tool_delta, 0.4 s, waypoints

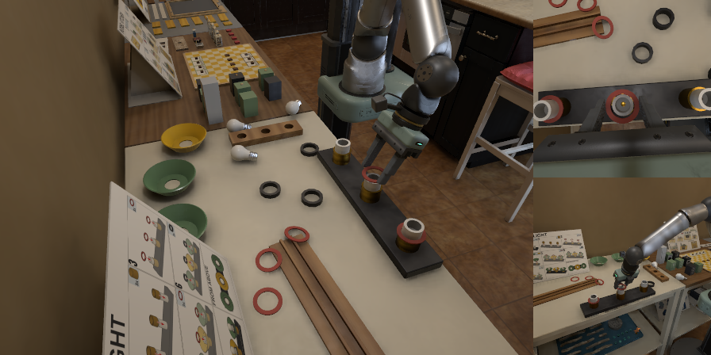R 225 501 597, -39 91 -14, -31 1 95, 54. Base. Camera 1424, -2 65 76, 100 3 0

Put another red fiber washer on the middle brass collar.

R495499513500500500497
